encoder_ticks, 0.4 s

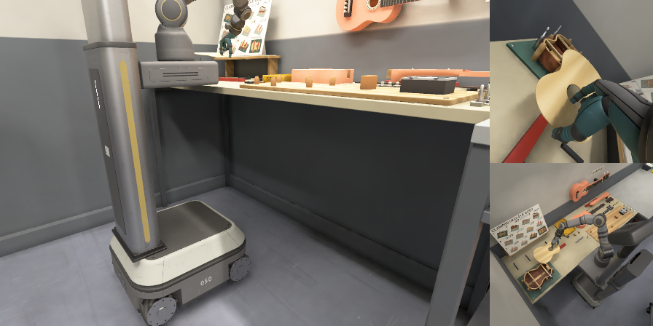R joints 28 38 55 103 14 41 -84, 438 229 922, 1 7 -100, -2 100 7, 33, tips 13 7 104, 13 70 105, 6 37 57. Torso joints 526. Base. Camera -428 -1002 877, 59 74 -32, 78 -62 -1
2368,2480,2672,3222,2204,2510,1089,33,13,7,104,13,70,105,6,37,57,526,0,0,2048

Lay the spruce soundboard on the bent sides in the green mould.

2279,2401,2712,3302,2234,2416,1187,19,13,13,104,13,65,105,6,37,56,526,0,0,2048
